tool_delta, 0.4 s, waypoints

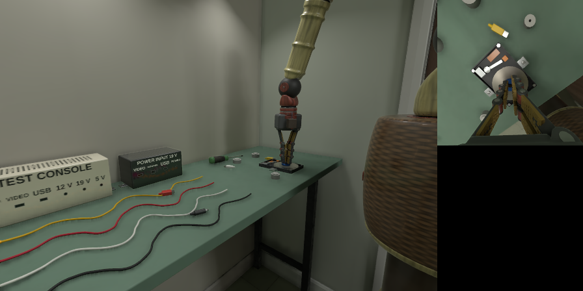R 268 223 831, -1 100 0, 100 1 8, 8. Camera 1083, 0 19 98, 100 2 0

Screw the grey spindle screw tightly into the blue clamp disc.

R497505501500501603499
